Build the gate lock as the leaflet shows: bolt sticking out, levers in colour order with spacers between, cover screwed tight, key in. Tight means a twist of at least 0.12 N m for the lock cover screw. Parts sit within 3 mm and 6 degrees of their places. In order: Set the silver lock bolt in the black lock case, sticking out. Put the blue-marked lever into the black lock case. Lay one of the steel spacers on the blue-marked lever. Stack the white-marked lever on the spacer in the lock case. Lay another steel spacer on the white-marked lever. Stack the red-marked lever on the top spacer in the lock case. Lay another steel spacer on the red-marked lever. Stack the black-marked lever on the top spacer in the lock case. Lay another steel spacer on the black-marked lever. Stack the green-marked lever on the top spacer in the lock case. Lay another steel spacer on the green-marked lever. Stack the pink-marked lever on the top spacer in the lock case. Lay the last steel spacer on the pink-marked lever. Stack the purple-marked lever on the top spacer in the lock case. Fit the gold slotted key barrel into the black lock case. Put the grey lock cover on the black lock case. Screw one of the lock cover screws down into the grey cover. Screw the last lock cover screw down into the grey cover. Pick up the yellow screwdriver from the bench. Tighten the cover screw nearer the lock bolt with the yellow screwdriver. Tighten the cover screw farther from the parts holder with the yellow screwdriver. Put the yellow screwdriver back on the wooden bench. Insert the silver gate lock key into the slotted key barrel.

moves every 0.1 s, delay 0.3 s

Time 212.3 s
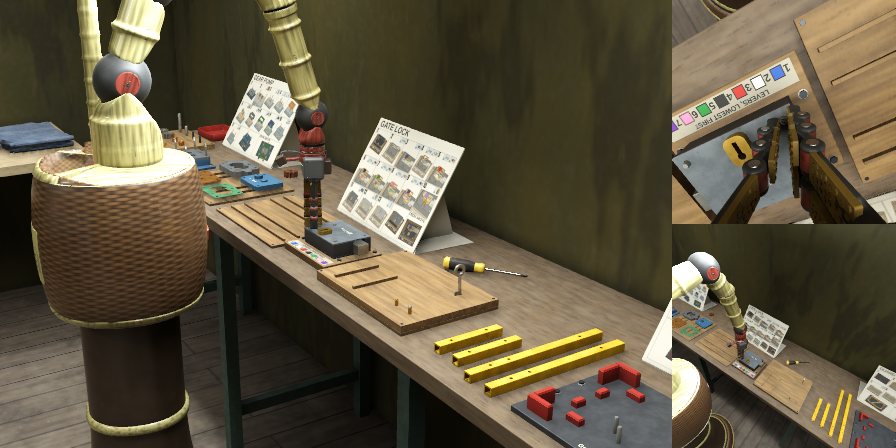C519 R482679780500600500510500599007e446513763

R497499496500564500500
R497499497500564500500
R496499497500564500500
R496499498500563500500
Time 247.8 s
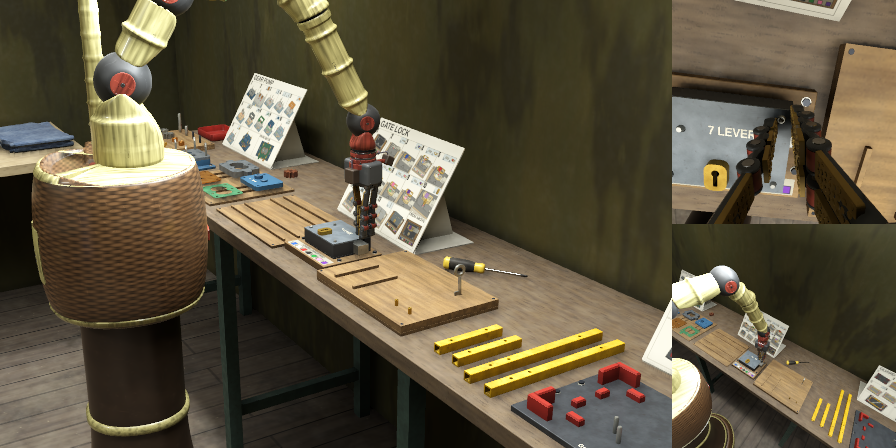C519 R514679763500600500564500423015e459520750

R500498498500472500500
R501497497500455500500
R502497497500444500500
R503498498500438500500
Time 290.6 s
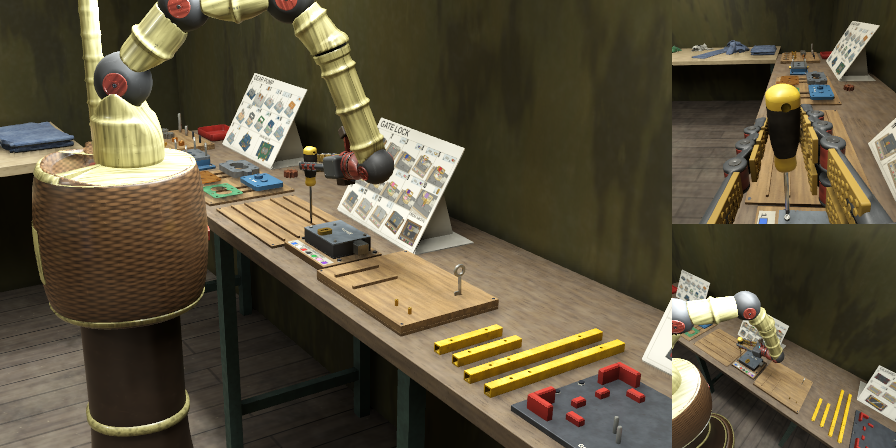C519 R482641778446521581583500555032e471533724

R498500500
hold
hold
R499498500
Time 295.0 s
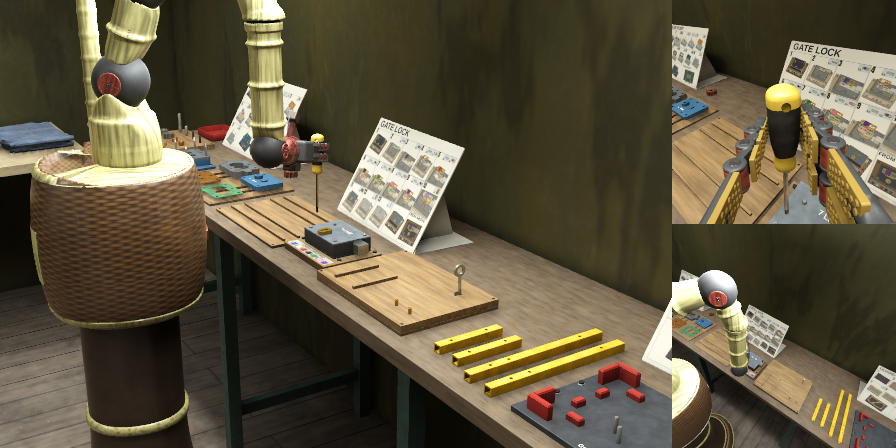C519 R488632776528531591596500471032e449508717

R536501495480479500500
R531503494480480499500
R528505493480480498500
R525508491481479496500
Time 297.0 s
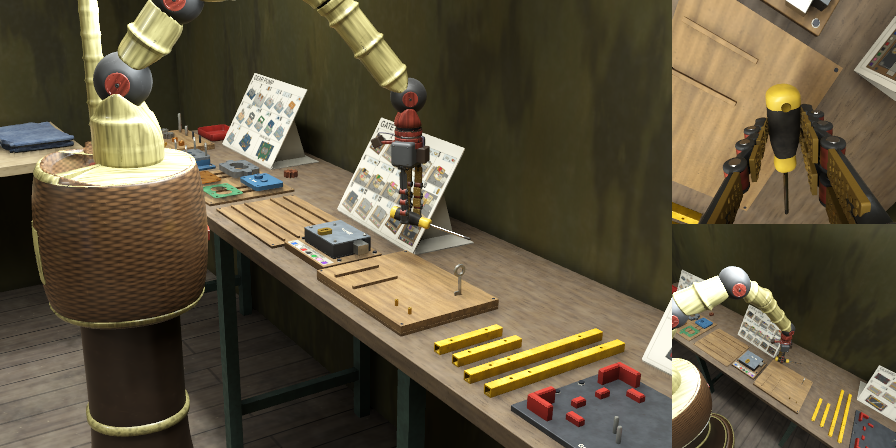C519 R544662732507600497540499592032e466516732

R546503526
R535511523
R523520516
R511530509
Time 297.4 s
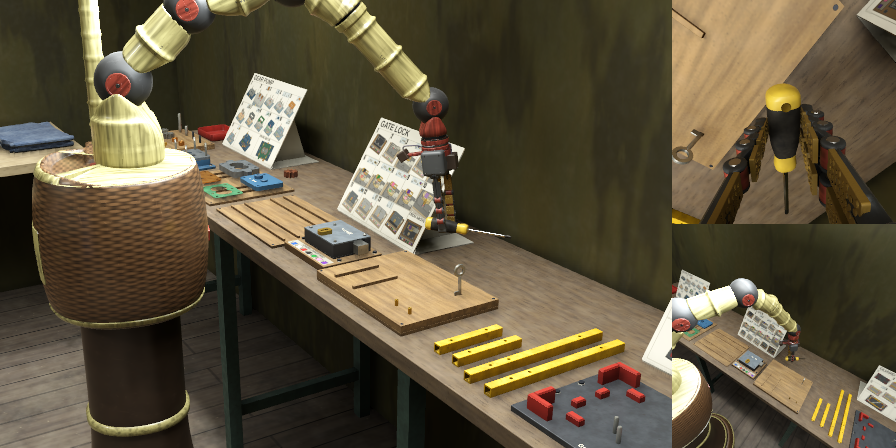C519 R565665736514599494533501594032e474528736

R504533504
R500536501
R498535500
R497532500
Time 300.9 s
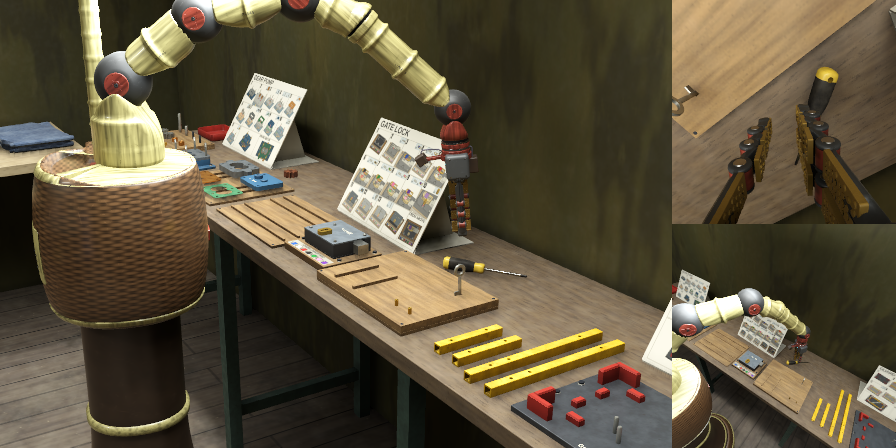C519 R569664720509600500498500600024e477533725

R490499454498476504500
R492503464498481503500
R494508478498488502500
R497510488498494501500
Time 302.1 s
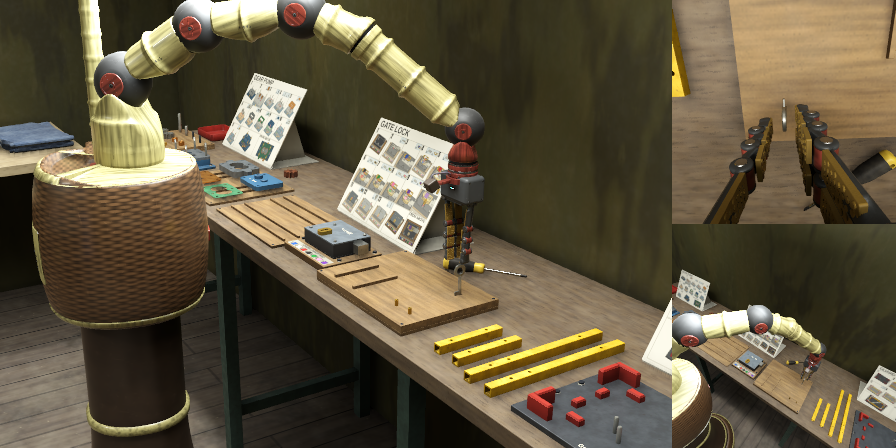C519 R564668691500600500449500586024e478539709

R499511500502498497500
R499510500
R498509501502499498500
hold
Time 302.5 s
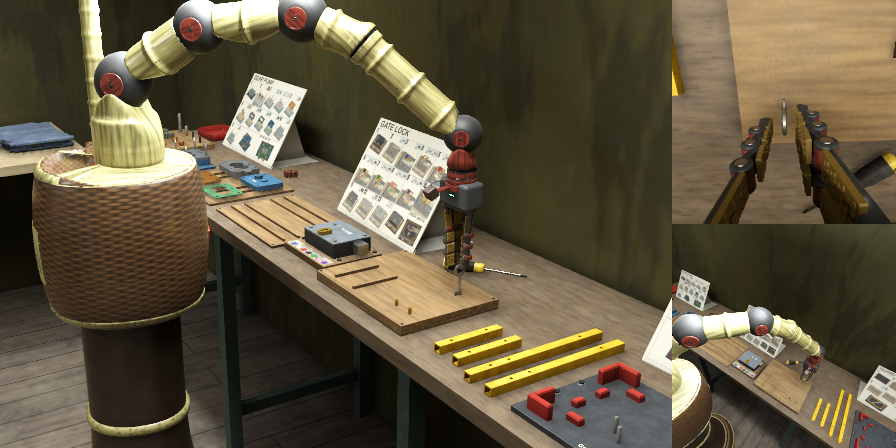C519 R565673691503600502448499585020e478542708

hold
R499497501
R498498501500500500480
hold
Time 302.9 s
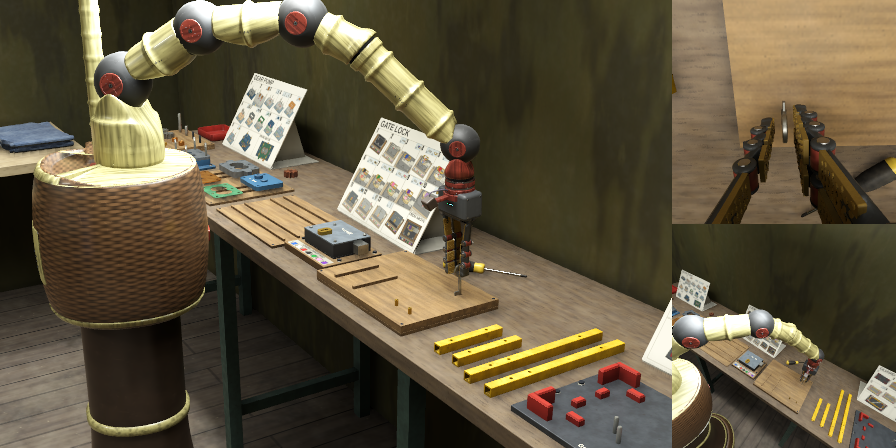C519 R565676691504600504447499585020e479543708

R499499501
hold
hold
hold
hold
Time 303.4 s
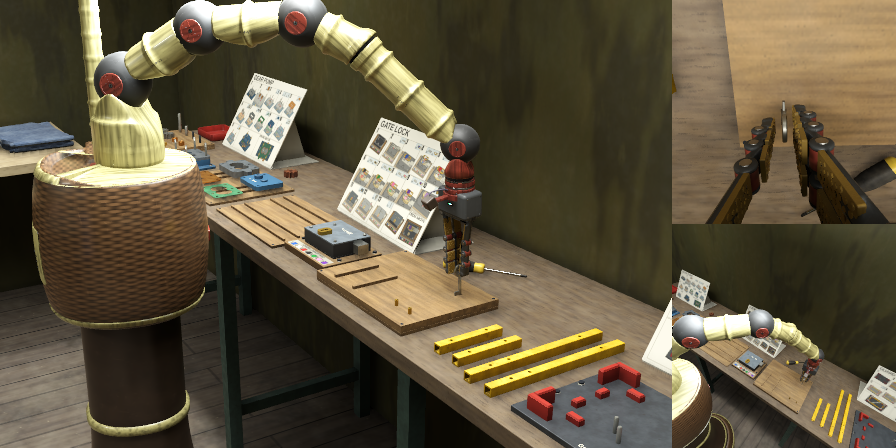C519 R565676691504600504447499585012e479543708

hold
hold
hold
hold
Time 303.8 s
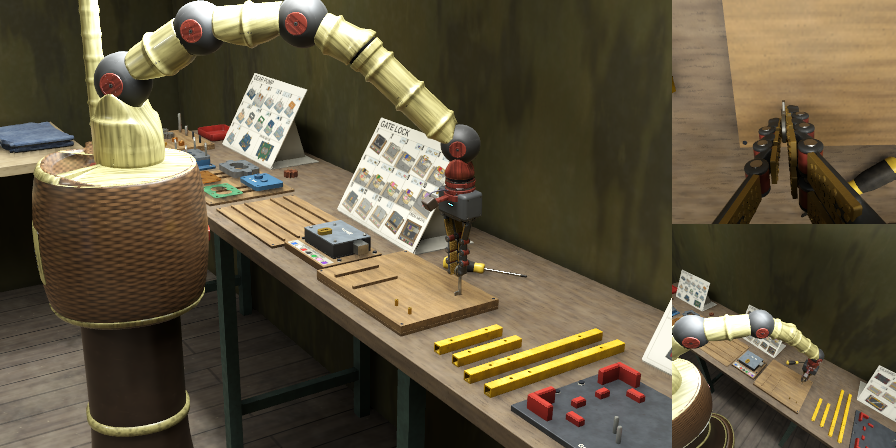C519 R565676691504600504447499585005e479543708

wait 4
R498497501
hold
hold
hold
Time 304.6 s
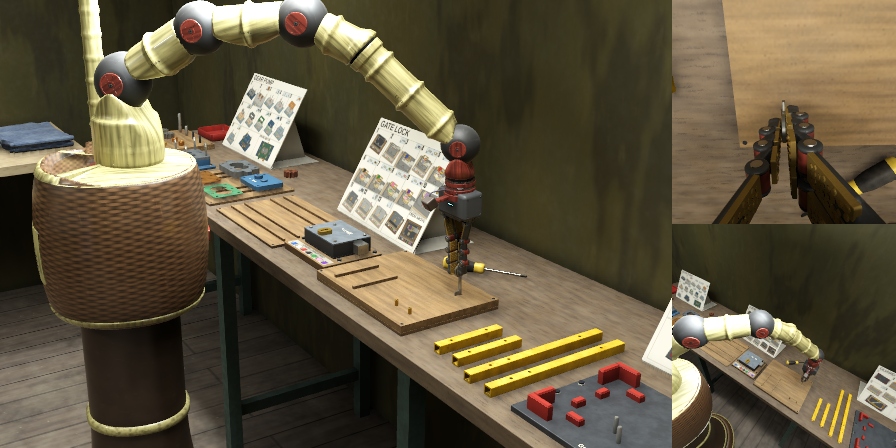C519 R565676691504600504447499585004e479543708

R498490501
R498480501
R498470500
R497466501
R496463503
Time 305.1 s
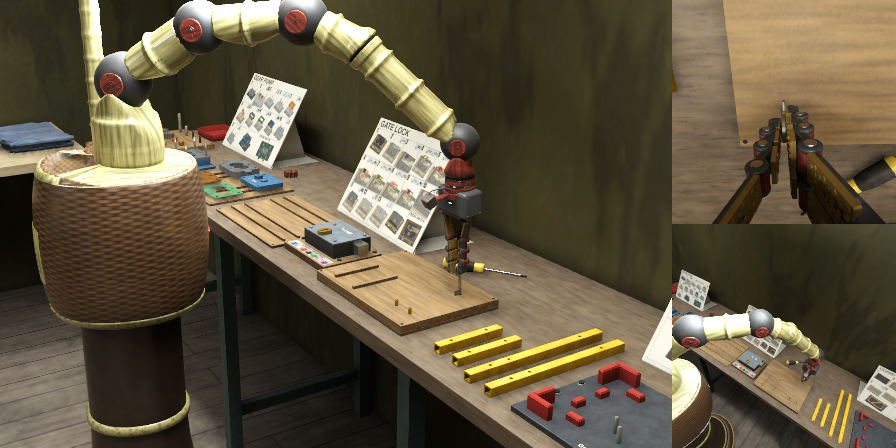C519 R565673691504600504447499585004e478541708

R492465508
R482474518
R472484530499500501500
R462492540
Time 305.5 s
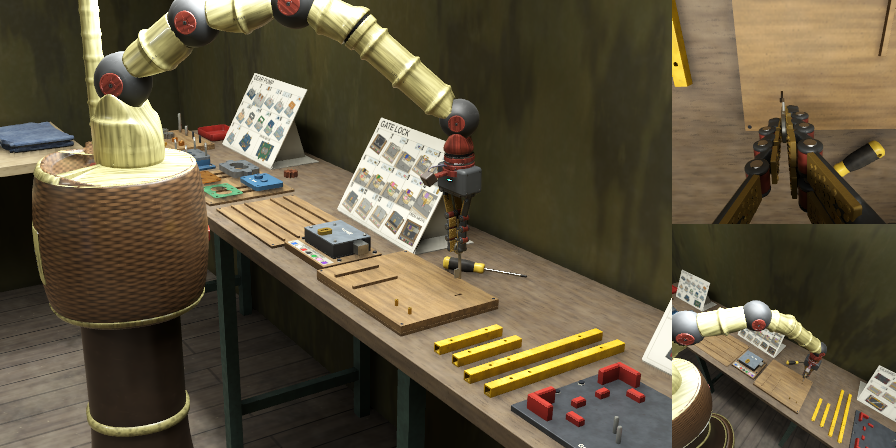C519 R564661692504600504447499585004e475534709

R458495545
R456498546500501501500
R456499546
R456499546500501502500
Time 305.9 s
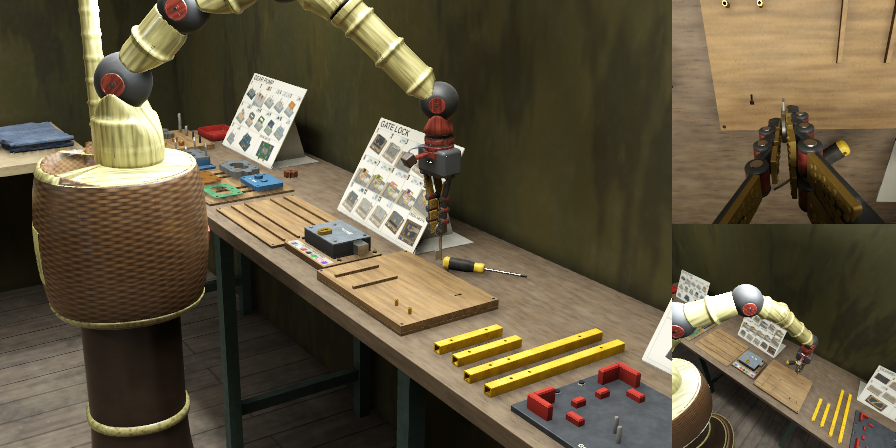C519 R552655704504600503447500585004e469521715

R456499546
R456498546499501501500
R456498546
R456498547500501502500
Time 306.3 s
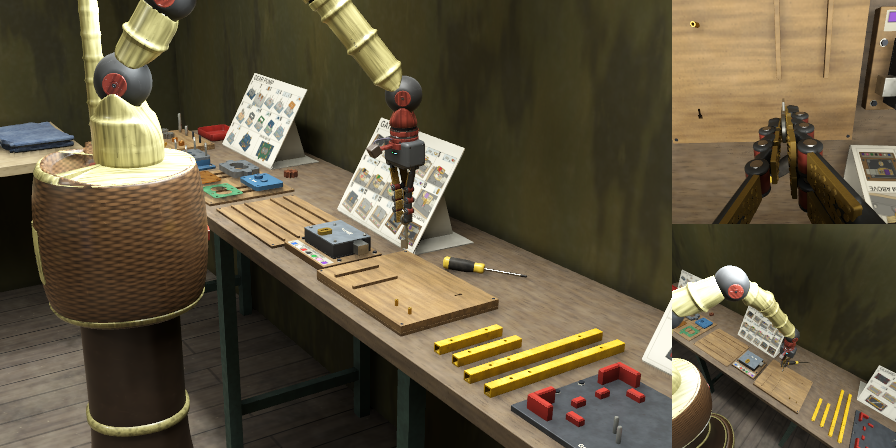C519 R532655725503600502448500585004e458508727

R456498546
R456499546500500502500
R456499545500500501500
R457499545500501501500
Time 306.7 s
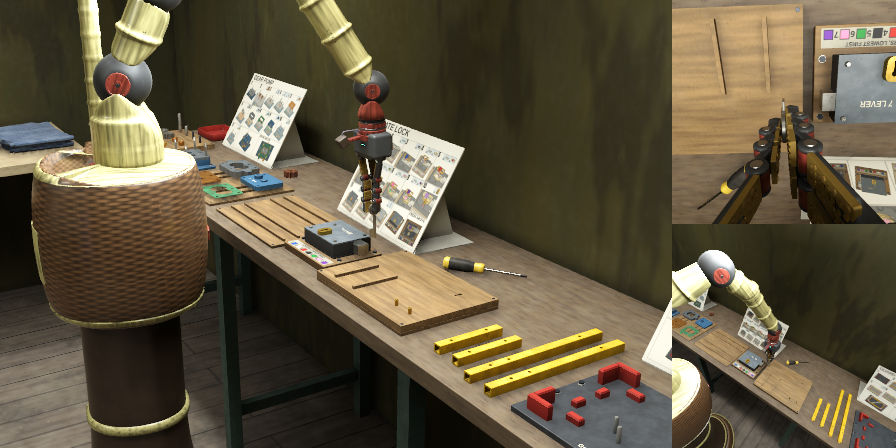C519 R517655742502600501449500586004e452503735

R460498542
R467499535
R475501526500500501500
R485505514
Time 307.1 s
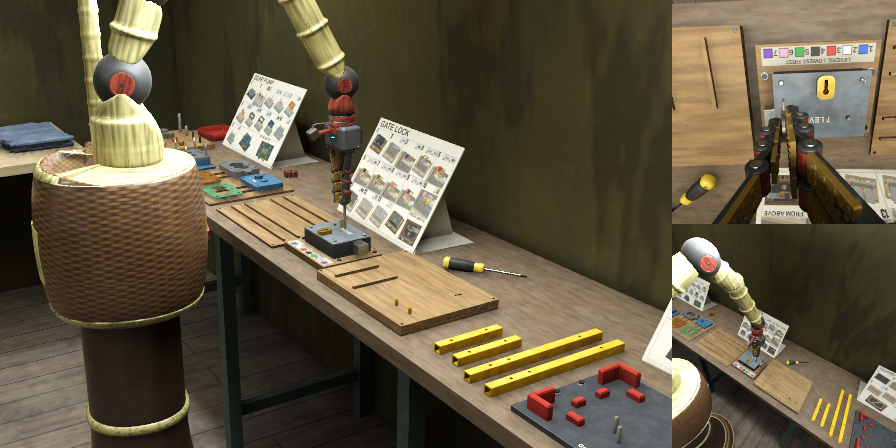C519 R500655760502600500450501586004e444498745

R493508506
R498506501501500501500
hold
hold
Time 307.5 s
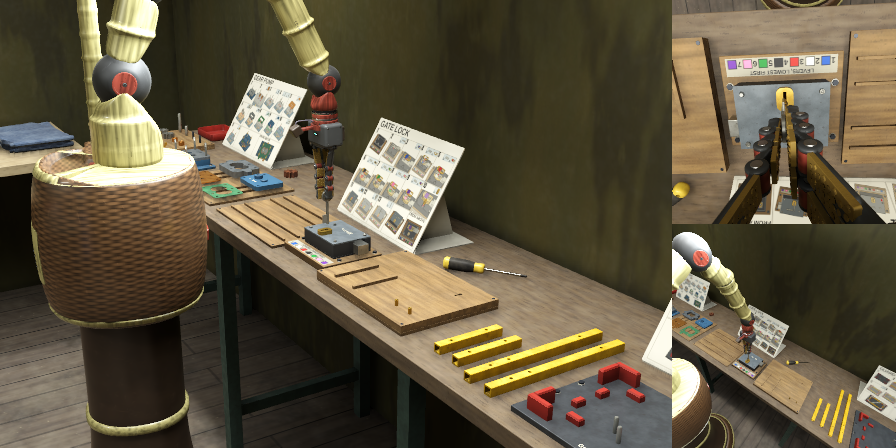C519 R490658770501600499450501587004e440497753

hold
hold
hold
R500499498
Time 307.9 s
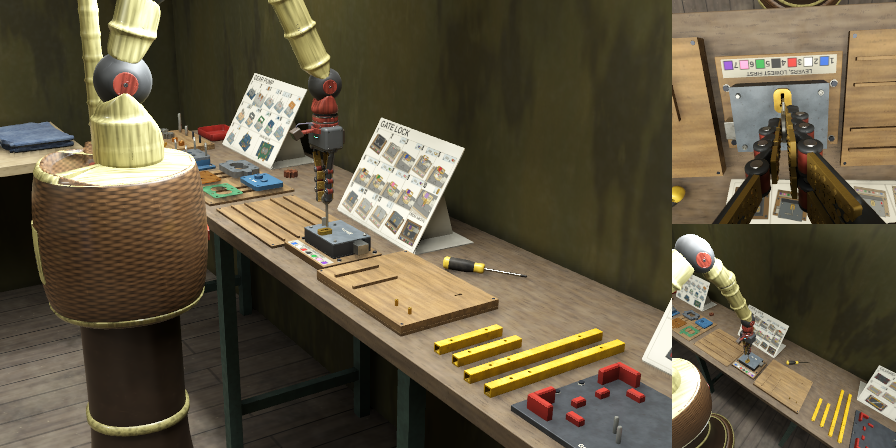C519 R490658770500600500450500586004e440498753

R501500497
R500499497
hold
hold
hold
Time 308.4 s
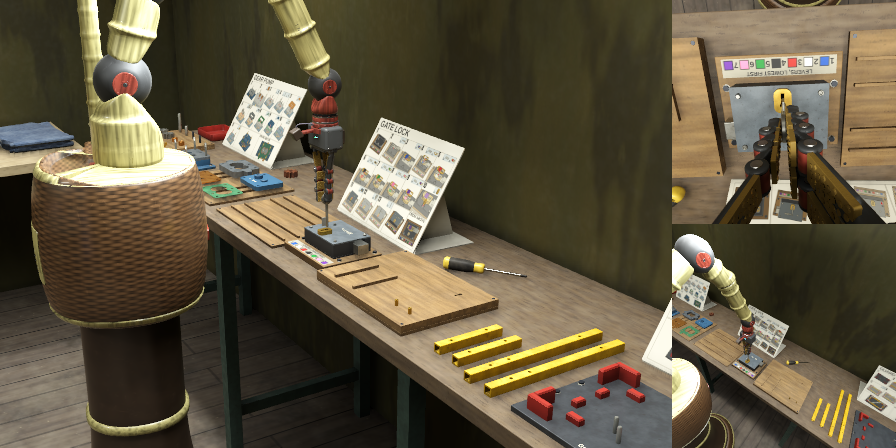C519 R491659770500600500450500586004e440498753

R499499499
R499501498501499500500
R499502498501498500500
R499503498
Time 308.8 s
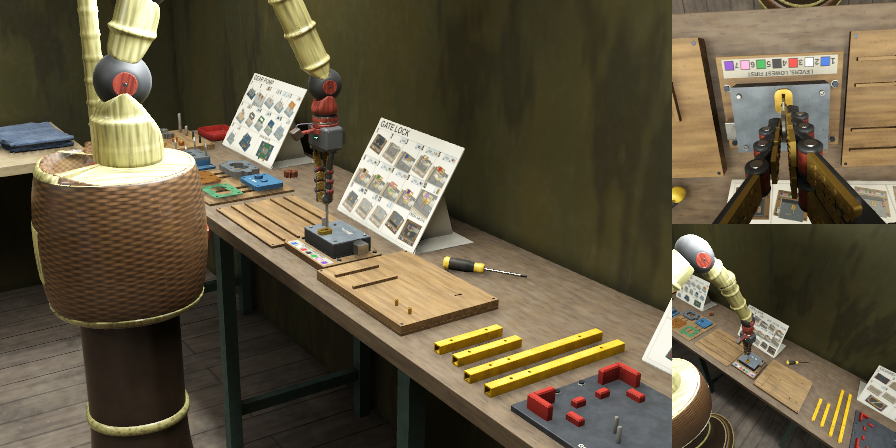C519 R491658770500600500450500586004e440498753

R499503498
R499504498
R499504499
R499504499
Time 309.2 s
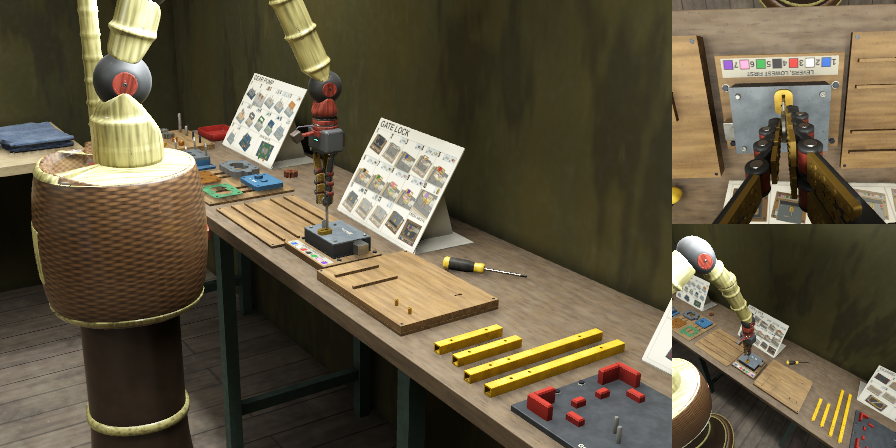C519 R490660769500600500448500586004e442499753

R499504499
R500504499
R500504499
R499504499
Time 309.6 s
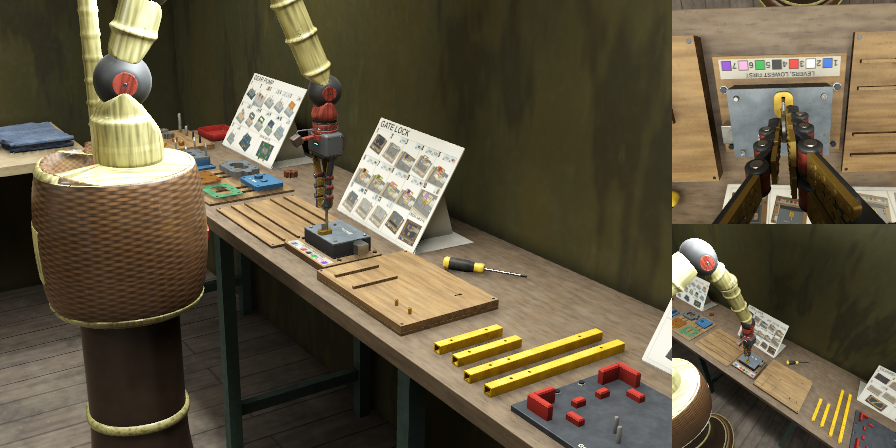C519 R490663769500600500448500586004e443501753

R499504498
R499504498
R499504499
R499504499
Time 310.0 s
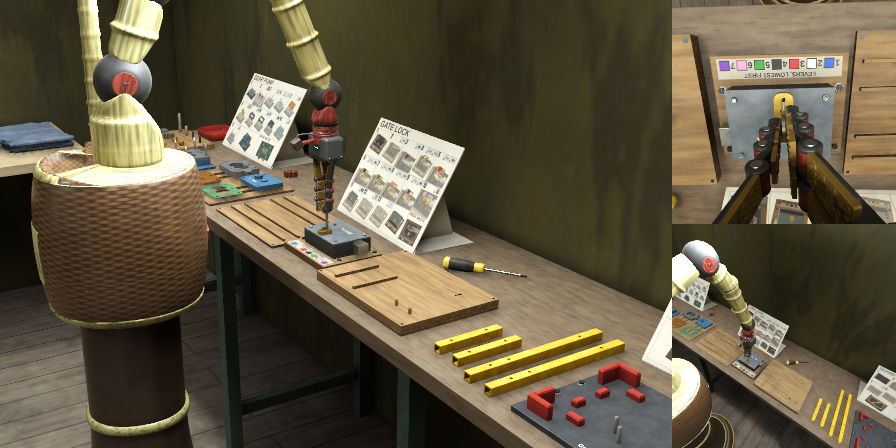C519 R490665769500600500448500586004e444502753

R499504499
R499504499
R499504499
R500504498
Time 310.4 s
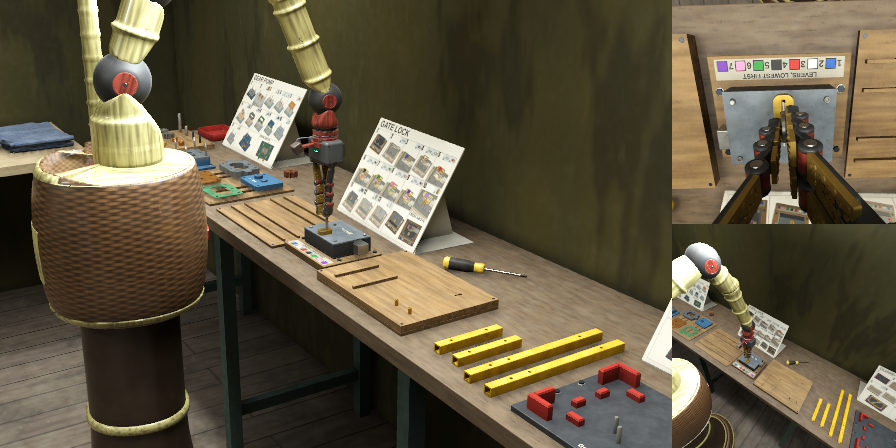C519 R490667769500600500448500586004e445504754

R500504498
R499504499
R499503499500500500516
R499501499
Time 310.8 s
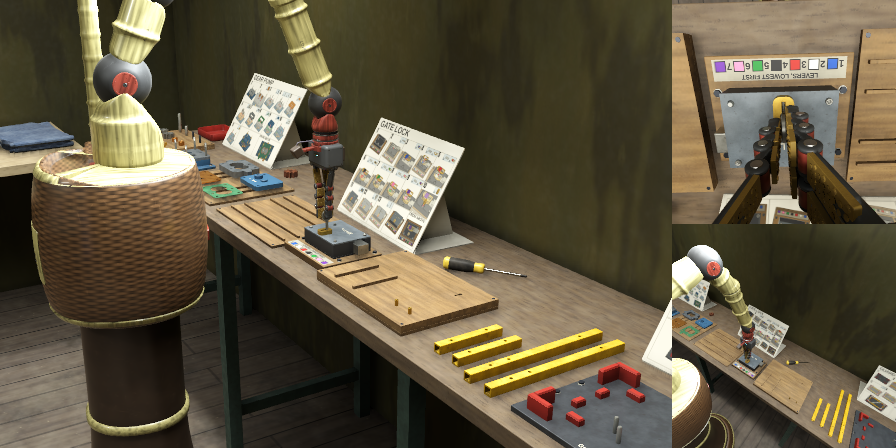C519 R490669769500600501448500586004e447505754

hold
hold
hold
hold
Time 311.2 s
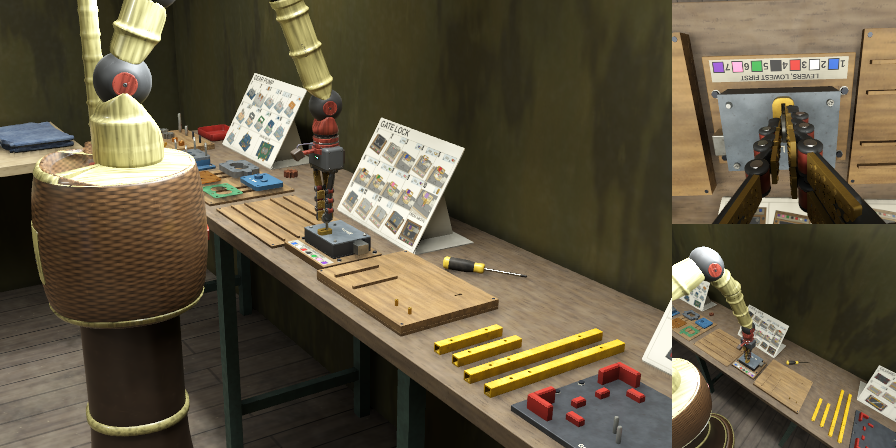C519 R490671769500600500448499586007e448506755

hold
hold
hold
hold
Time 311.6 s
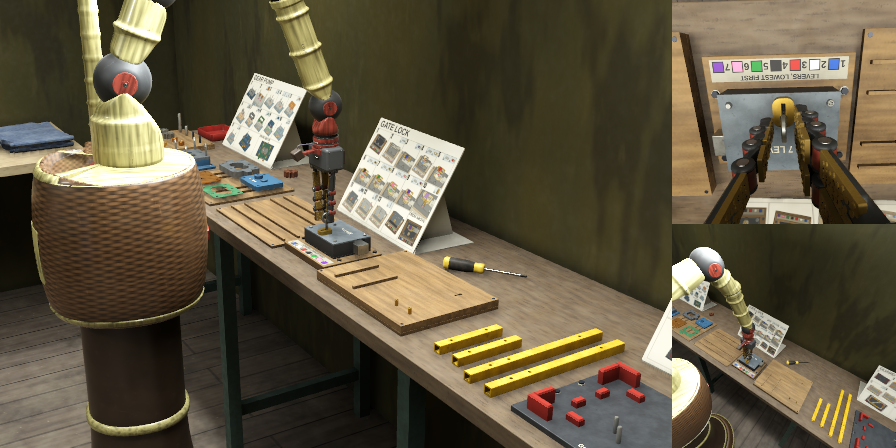C519 R490671769500600500448500586022e448507755

R500490499500500500508
R499481498
R498472498
R494469497500500500538
R489465495
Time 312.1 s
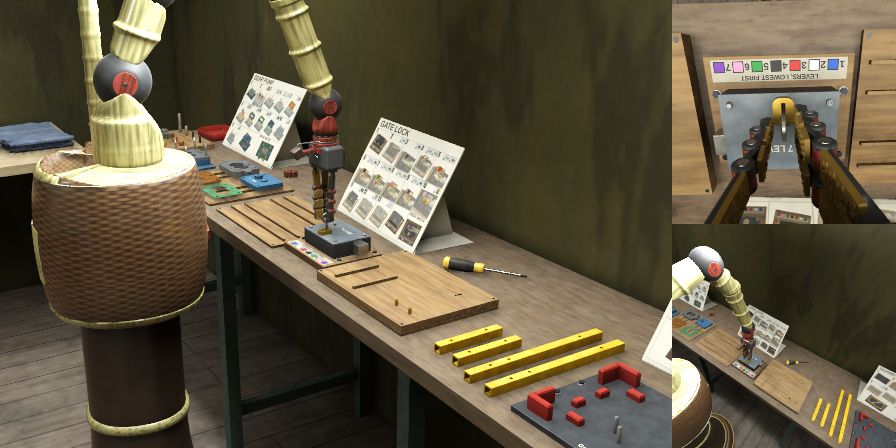C519 R491668769500600500448500586022e446504754

R483464493
R477464492
R476467492
R481474493
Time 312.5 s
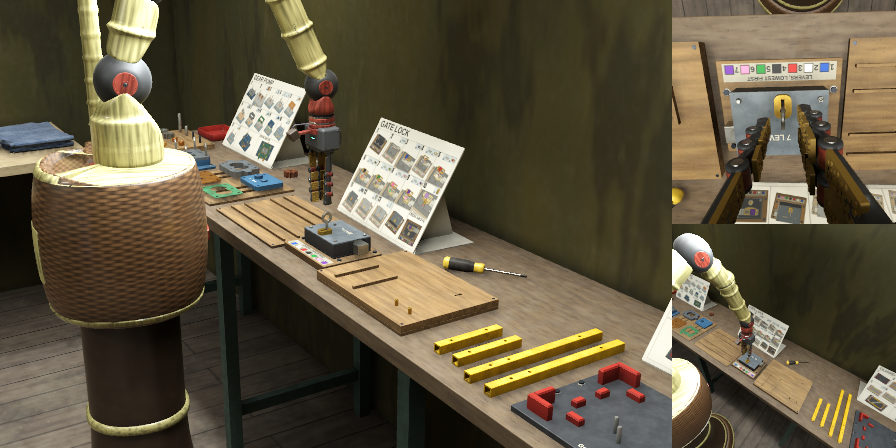C519 R488657768500600500448500586033e439497752

R488482494
R494491496
hold
hold
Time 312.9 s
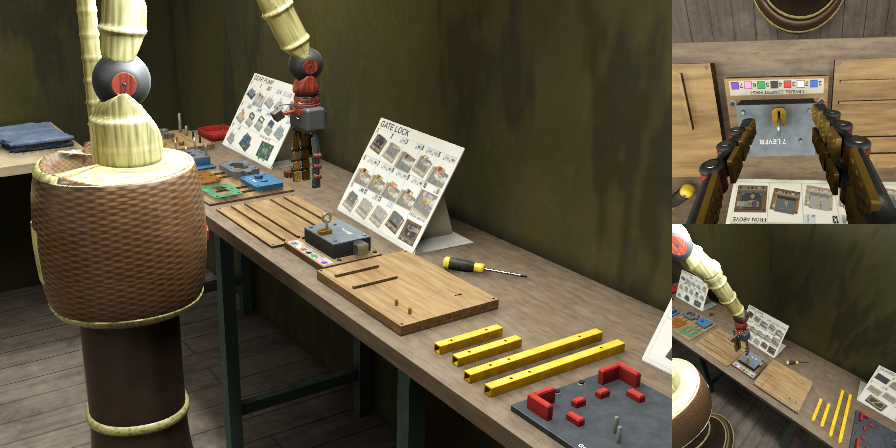C519 R479645766501600500448500586060e426487748

hold
R499498499
hold
hold
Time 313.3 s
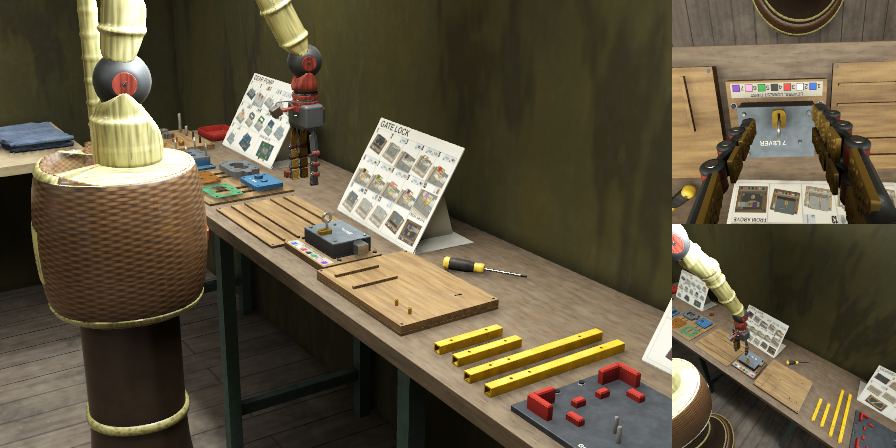C519 R479644765500600500448500586060e424486747

hold
hold
hold
hold
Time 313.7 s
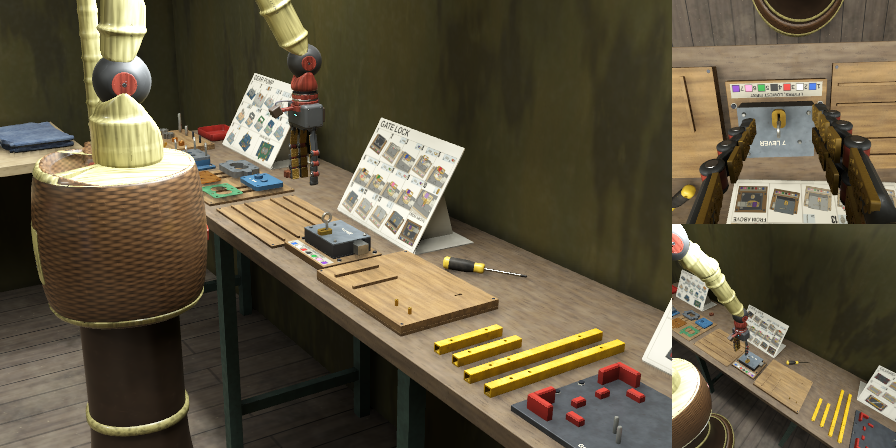C519 R479644765500600500448500586060e424486747

hold
hold
hold
hold
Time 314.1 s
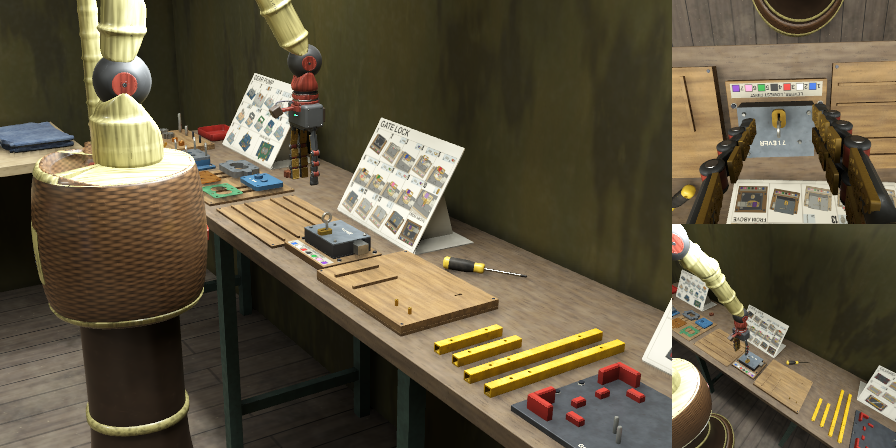C519 R479644765500600500448500586060e424486747

hold
hold
hold
hold
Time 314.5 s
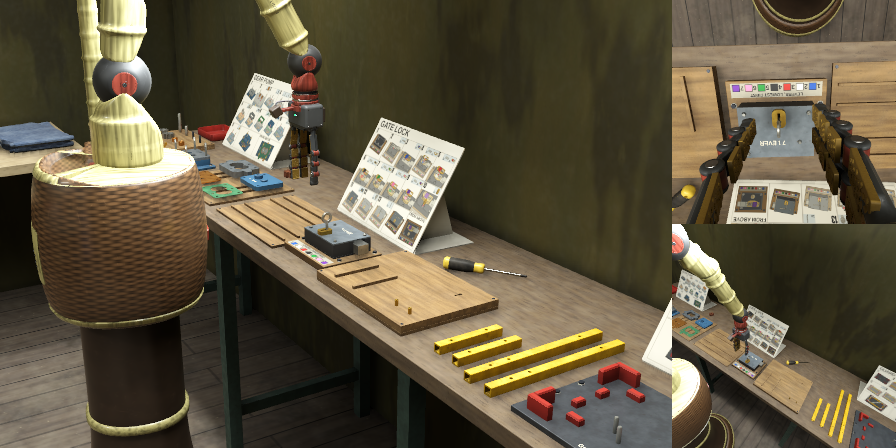C519 R479644765500600500448500586060e424486747

done
